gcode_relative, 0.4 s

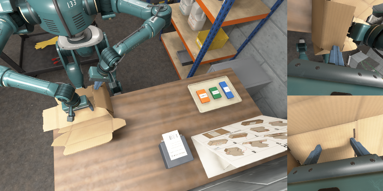R 490 -43 865, 1 0 -100, 4 -100 0, 87. L 428 66 972, 2 -50 -87, 2 -87 50, 0. Base. Camera 849 170 1623, -43 15 -89, 28 96 2

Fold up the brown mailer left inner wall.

T1 G91 G1 X0.0 Y0.0 Z0.0 A0.0 B0.0 C0.0 S87.2
T2 G91 G1 X-1.5 Y57.6 Z33.9
